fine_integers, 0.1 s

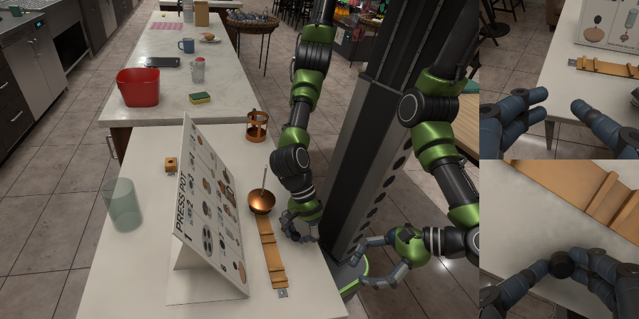R 405 195 22, 0 0 -100, 28 -96 0, 19, tips 0 -18 145, 12 18 146, -12 18 146. L 376 370 91, 80 -19 -57, -24 -97 0, 24, tips 0 21 146, 12 -20 147, -12 -20 146. Base. Camera 791 506 642, -40 -68 -62, -88 48 5
40514,19535,2156,-31087,-4464,48,1902,0,-1804,14464,1152,1843,14636,-1151,1772,14630,37645,37001,9129,26732,-3258,13961,2382,0,2091,14567,1152,-2000,14657,-1152,-2003,14649,0,0,0

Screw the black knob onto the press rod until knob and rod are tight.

40519,19539,2173,-31086,-4464,44,433,0,-678,14063,1152,850,14338,-1152,684,14340,37648,37005,9128,26739,-3265,13963,2388,0,2098,14563,1152,-2011,14652,-1152,-2014,14644,11,0,0
